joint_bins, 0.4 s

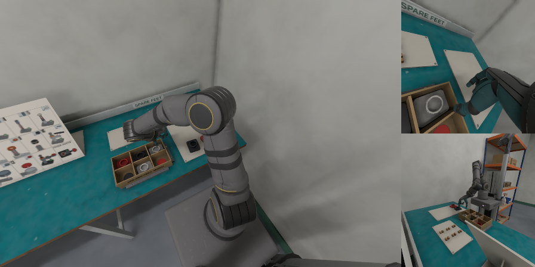R joints 12 29 45 111 115 -66 -51, 465 93 894, 3 3 -100, 49 -87 -1, 31, tips 12 9 105, 12 69 105, 5 36 62. Torso joints 519. Base. Camera 6 124 1484, 54 -28 -79, -46 -89 0

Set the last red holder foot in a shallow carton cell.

143 122 117 131 147 118 148 99 128 128 128 128 128 128 128 128 128 128 128 128 128
